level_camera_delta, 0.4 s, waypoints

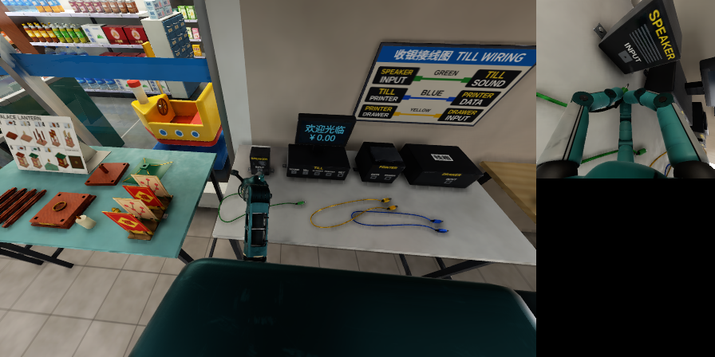R -27 607 497, 30 54 79, 90 -43 -5, 4, tips 0 -13 151, 5 3 147, -10 6 151. Base. Head -85 50. Camera 1488, 0 77 64, 100 0 0

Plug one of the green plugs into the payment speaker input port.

R477506518502475501496t500507497i500500500m508496496 B500500500 E505500
